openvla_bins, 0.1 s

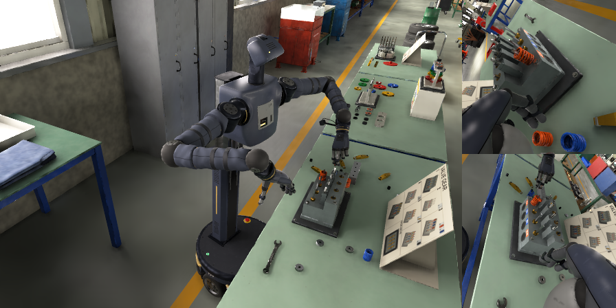R 150 147 1167, -2 85 53, 79 -31 53, 96, tips 15 -12 123, 21 106 124, 4 106 125, -13 107 122, -28 104 102. L 530 34 1628, 19 89 42, 45 -46 76, 40, tips 15 -19 125, 24 -74 125, 6 -75 125, -10 -40 66, -21 -39 59. Base. Camera 1823, 3 -85 -53

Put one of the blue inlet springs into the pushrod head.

128 128 128 128 128 128 255 128 128 128 128 128 128 128 128 128 128 128 128 128 128 128 128 134 132 128 128 129 107 128 128 128 128 128 128 128 128 128 128 128 128 128 128 128 128 128 128
